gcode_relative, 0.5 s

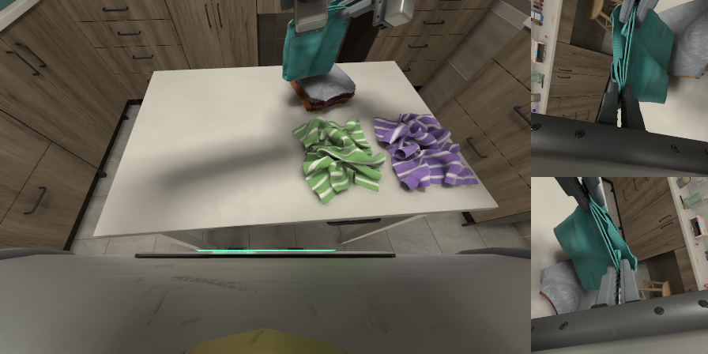R 593 -168 1061, 57 60 -56, 68 3 73, 5. L 563 -76 1062, 76 -11 -65, -65 -15 -74, 6. Base. Head 0 62. Camera 104 0 1227, 47 0 -88, 0 -100 0

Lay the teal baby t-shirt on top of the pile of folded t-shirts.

T1 G91 G1 X45.1 Y-24.8 Z-4.4 A1.7 B-4.7 C-0.2 S0.0
T2 G91 G1 X45.7 Y-24.3 Z-4.4 A1.7 B-4.7 C-0.6 S6.1
